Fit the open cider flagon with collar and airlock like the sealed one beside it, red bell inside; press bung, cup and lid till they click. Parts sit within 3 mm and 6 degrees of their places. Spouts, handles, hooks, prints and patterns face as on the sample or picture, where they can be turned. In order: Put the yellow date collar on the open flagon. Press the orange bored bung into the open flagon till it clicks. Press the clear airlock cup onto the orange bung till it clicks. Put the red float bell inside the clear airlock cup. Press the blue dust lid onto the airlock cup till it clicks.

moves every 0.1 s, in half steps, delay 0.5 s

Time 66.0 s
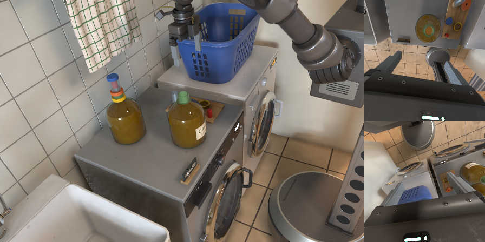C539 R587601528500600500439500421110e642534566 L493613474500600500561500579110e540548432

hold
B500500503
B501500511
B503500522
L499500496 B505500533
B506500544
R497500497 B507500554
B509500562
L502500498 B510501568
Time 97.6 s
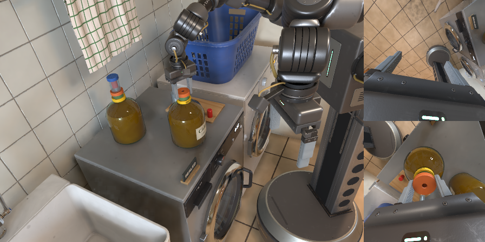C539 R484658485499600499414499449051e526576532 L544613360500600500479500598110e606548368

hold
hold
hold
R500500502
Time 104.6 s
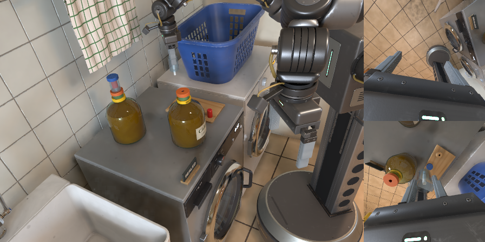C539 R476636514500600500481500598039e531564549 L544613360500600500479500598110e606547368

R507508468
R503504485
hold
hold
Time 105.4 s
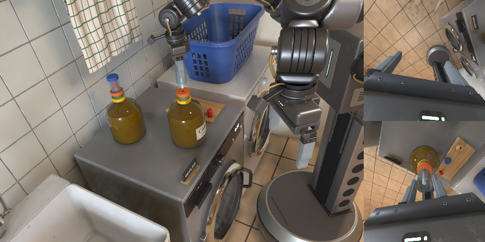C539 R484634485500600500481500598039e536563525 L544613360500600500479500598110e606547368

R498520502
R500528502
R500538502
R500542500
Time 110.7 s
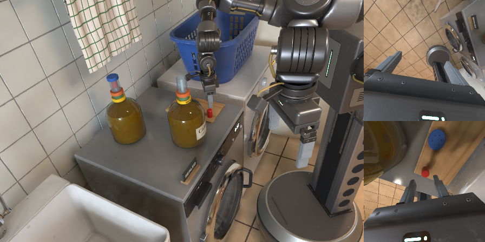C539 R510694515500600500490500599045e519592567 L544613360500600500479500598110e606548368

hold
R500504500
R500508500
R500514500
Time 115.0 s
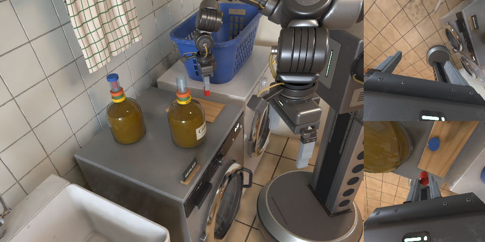C539 R507664513500600500490500599024e527574568 L544613360500600500479500598110e606548368

R440418429
R434442424
R440472429
R448492442
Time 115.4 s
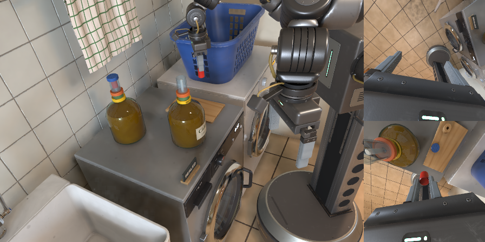C539 R501638506500600500490500599024e536558558 L544613360500600500479500598110e606547368

R465504461
R478506476
R490504492
hold
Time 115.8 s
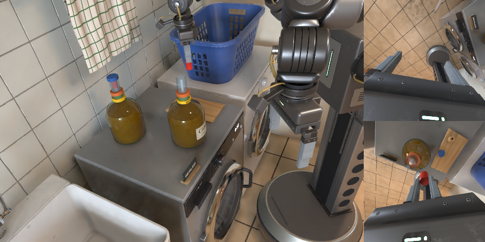C539 R489624491501600500490500599024e540556531 L544613360500600500479500598110e606548368

hold
hold
hold
hold
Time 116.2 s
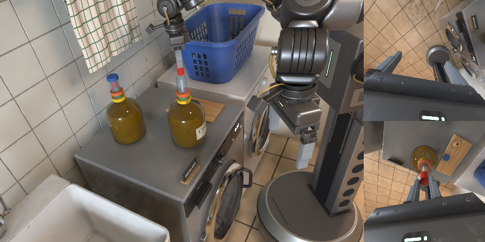C539 R484625485500600500490500599024e540560520 L544613360500600500479500598110e606548368

hold
R500500502
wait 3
R500504500
R498508502
R498518502
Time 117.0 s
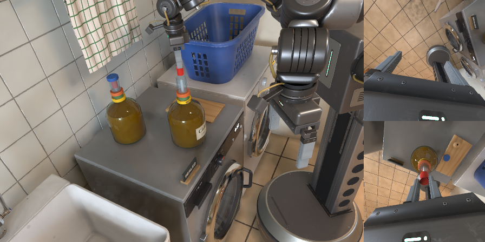C539 R484625485500600500490500599024e540560520 L544613360500600500479500598110e606548368

R500526502
R500536500
R500538500
R500536500
R500530500
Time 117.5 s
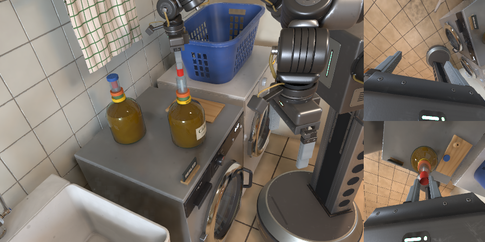C539 R484626485500600500490500599024e540561521 L544613360500600500479500598110e606548368

R500520500
R500512502
R502506502
R502502500
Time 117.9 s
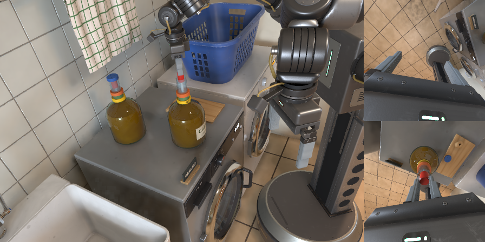C539 R484635485500600500490500599024e536564525 L544613360500600500479500598110e606548368

hold
R500500500
hold
R500500500500500500510
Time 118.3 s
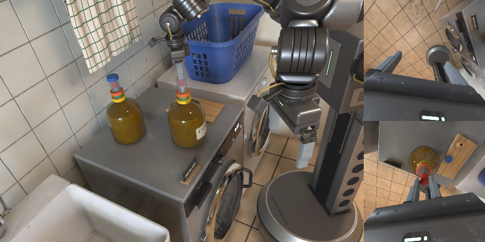C539 R484638485500600500490500599024e534565526 L544613360500600500479500598110e606548368

R500500500500500500509
hold
hold
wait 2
R500496502
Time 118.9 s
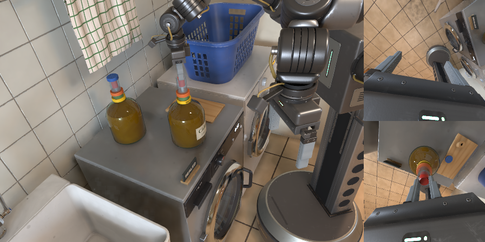C539 R484638485500600500490500599031e534565526 L544613360500600500479500598110e606548368

R500494502
R501486504
R502482510500498500500
R504478530
R507480552500496500506
R508494576500492500500
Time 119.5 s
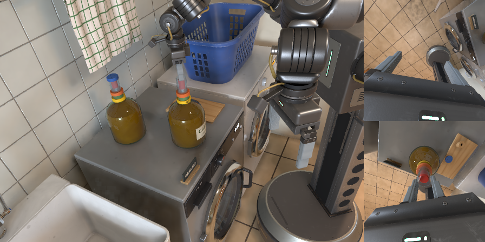C539 R484638485500600500490500599033e534565526 L544613360500600500479500598110e606548368

R511516590500488500512
R511544596500484500500
R511568596500482500511
R510592584500482498500
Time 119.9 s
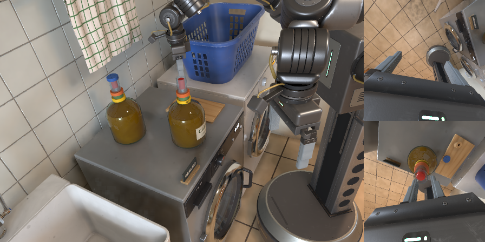C539 R485633490500600500488500599037e535561531 L544613359500600500479500598110e606548368

R509608570500482498506
R506618554500482500500e465570567
R505624544500486500500e461584558
R505628534500492500500e460592543
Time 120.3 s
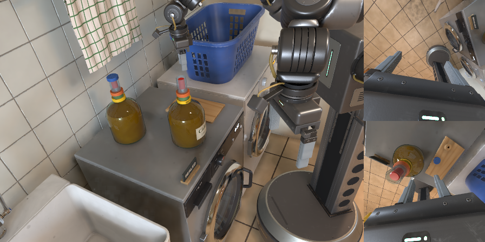C539 R487641509500600500478500597060e533562553 L544613360500600500479500598110e606548368

R504632526500496500500
R502628518
R501622512e474590512
R501602506e479584509
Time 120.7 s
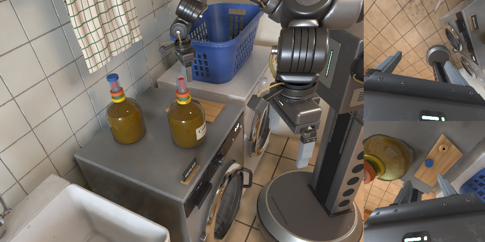C539 R488661520500600500467500594066e528570564 L544613360500600500479500598110e606548368

R501582504
R500554502
R500532502
R500514500
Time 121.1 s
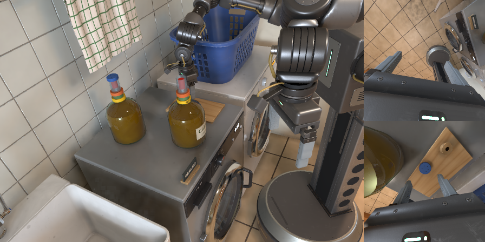C539 R489691525500600500464500593066e519593571 L544613360500600500479500598110e606547368

hold
hold
hold
hold
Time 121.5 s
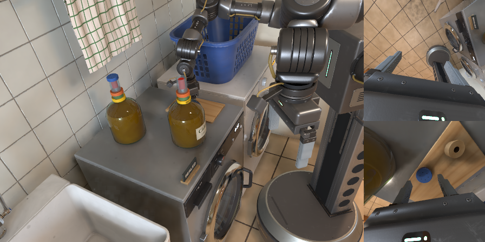C539 R489704526500600500465500594066e517603571 L544613360500600500479500598110e606548368

R502504500
R502508500
R500516500
R498522500
R500526500
R500526500
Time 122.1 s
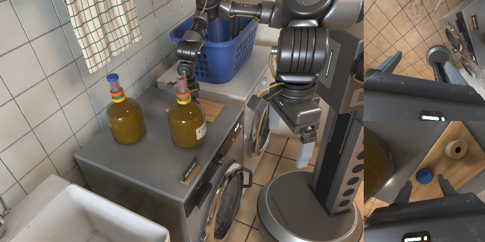C539 R489705526500600500465500594066e517604571 L544613360500600500479500598110e606548368

R500520500
R500512500
hold
hold
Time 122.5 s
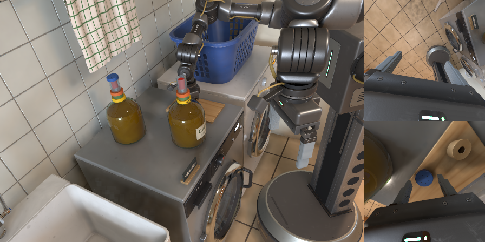C539 R489709526500600500465500594066e516607570 L544613360500600500479500598110e606548368

R500500500500500500469
hold
hold
hold
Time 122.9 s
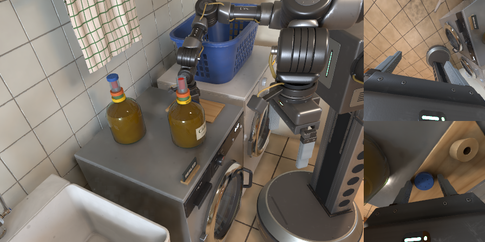C539 R489712526500600500465500594066e516609570 L544613360500600500479500598110e606548368

hold
hold
hold
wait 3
R502494500
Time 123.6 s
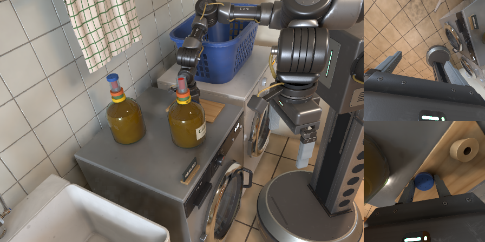C539 R489712526500600500465500594047e516609570 L544613360500600500479500598110e606548368

R502484500
R500464498
R500444498
R500418498
R500398498e516430507
R499384494500500500500e519422502
R500378490e522420497
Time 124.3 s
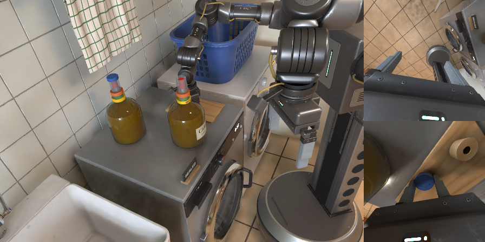C539 R489711526500600500465500594047e516608570 L544613360500600500479500598110e606548368

R499374484500504500500
R497372478500508500500
R498376472500514498500e528424467
R497378466500522500500e533416452
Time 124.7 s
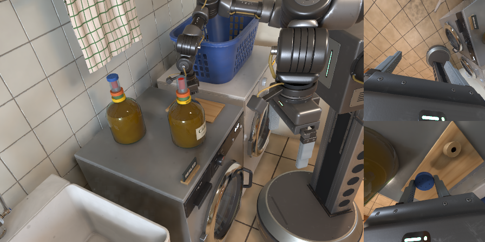C539 R488692525500600500465500594047e519594572 L544613360500600500479500598110e606548368

R495380456502526500500e535416437
R494384444502528500500e536424423
R493396430500530500500e535436408
R491412420500528500500e537450396
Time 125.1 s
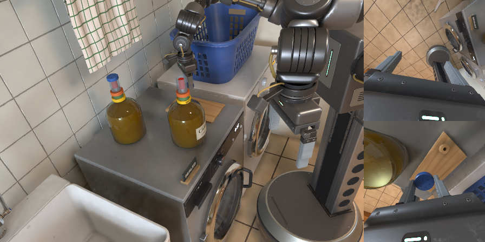C539 R488667522499600499468500595047e524578569 L544613360500600500479500598110e606548368

R489432410500526500500e528472383
R488456406500522500500e522490383
R488478415500516500500e519502398
R489494431500510500500
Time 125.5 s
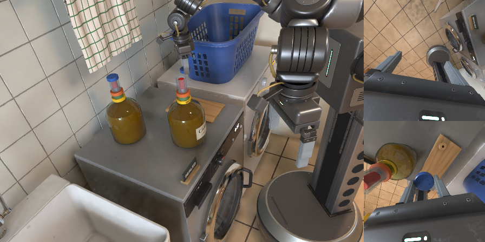C539 R487642512500600500486500599047e532563554 L544613360500600500479500598110e606548368

R494504454500506500500
R496506474
R498504490
hold
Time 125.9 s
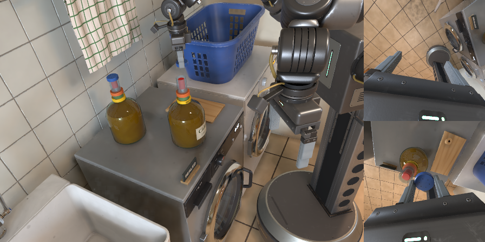C539 R485630494500600500504500600047e537559531 L544613360500600500479500598110e606547368

hold
hold
hold
R500504500
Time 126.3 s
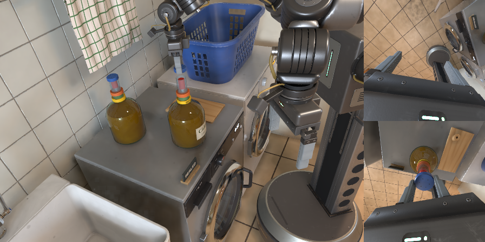C539 R484630485500600501507499600047e538562523 L544613359500600500479500598110e606547368

R500508502
R500516502
R498524502498502502500
R500528500
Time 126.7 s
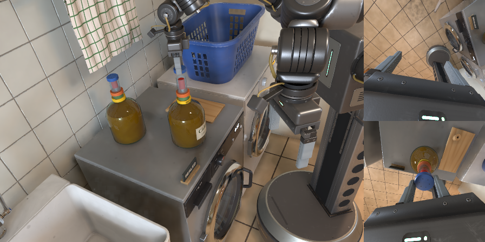C539 R484630485500600500507500600047e538562523 L544613360500600500479500598110e606547368

R500528500500500500500
R500520500
R500514500
hold
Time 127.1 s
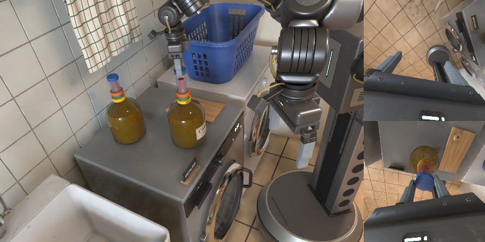C539 R484633485500600500508500600047e537562523 L544613360500600500479500598110e606547368

hold
hold
hold
R500502500
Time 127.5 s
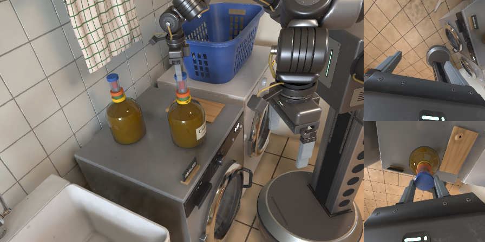C539 R484638485500600500508500600047e534564526 L544613360500600500479500598110e606547368

R500504500
R500508500
R500512502
R500516502
R500522502
R500528502
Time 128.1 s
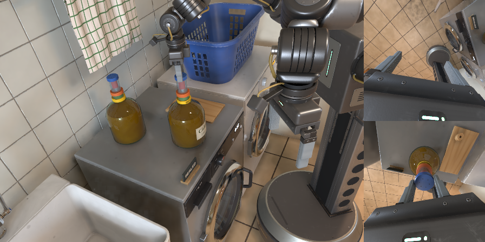C539 R484638485500600500508500600047e534565527 L544613360500600500479500598110e606547368

R500532500
R500534500
R500536500
hold
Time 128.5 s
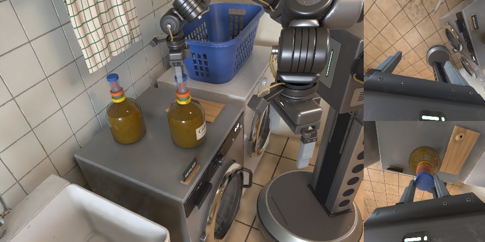C539 R484639485499600500508500600047e533565527 L544613360500600500479500598110e606547368

hold
R500524502
R500512502
R500504500
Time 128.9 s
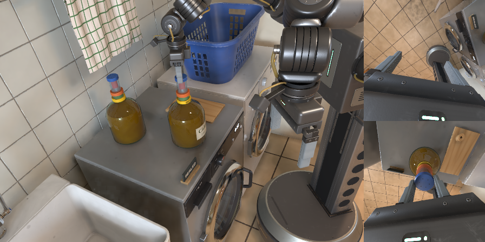C539 R484639485498600500508501600047e533566528 L545613360499600500479500598110e606547368

R502496502
hold
hold
hold
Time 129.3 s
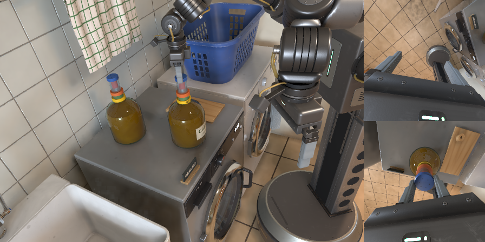C539 R484639485498600499508501600047e533566528 L544613360500600500479500598110e606548368

R502494502500500498516
hold
hold
R502498500502500500500
